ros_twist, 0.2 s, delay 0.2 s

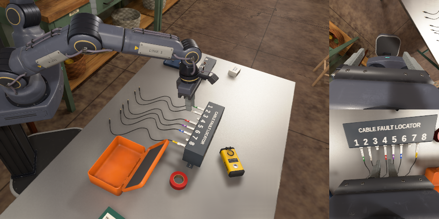R 651 -404 974, 13 -12 -98, -66 -75 0, 20. L 363 102 1153, 0 0 -100, 0 -100 0, 110. Camera 324 -1006 1627, 25 66 -71, 96 -28 7

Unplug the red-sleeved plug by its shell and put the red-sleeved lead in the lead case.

right_twist: {linear: {x: 0.012, y: -0.032, z: -0.075}, angular: {x: 0.00, y: 0.00, z: -0.02}}
right_gripper: {position: 0.020}
left_twist: {linear: {x: 0.000, y: 0.000, z: 0.000}, angular: {x: 0.00, y: 0.00, z: 0.00}}
left_gripper: {position: 0.110}
